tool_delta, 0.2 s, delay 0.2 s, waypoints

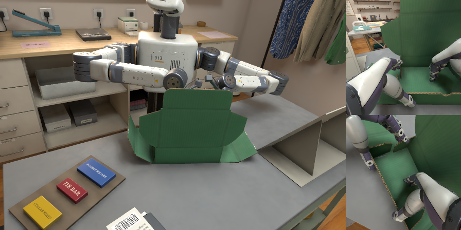R 56 520 679, -26 89 39, 53 46 -71, 96, tips 15 -8 122, 21 104 125, 4 104 125, -12 107 121, -28 104 102. L 189 507 681, -48 81 -35, -42 14 90, 96, tips 14 15 122, 26 -114 121, 3 -105 125, -12 -108 121, -28 -105 101. Base. Camera 562, 5 54 84, 100 -10 0

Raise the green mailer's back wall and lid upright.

R498506513507501500500t500501501i500502499m501526494r500502500l500501500 L496500508497500497496t502496501i484504499m506510501r500500500 B500501500
